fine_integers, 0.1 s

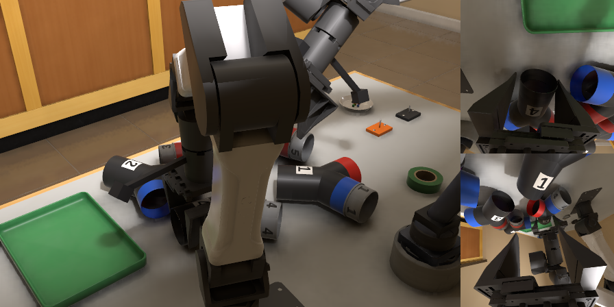R 265 63 145, -1 70 -72, -100 3 4, 75. L 246 279 30, -1 -5 -100, 99 -11 0, 75. Camera -314 537 545, 72 -45 -53, -53 -85 0
26478,6264,14476,-17376,18168,7422,7500,24619,27925,2997,23114,20757,-606,7500

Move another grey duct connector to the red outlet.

26475,6265,14468,-17376,18168,7422,7500,24715,27902,2461,23111,20755,-603,7479
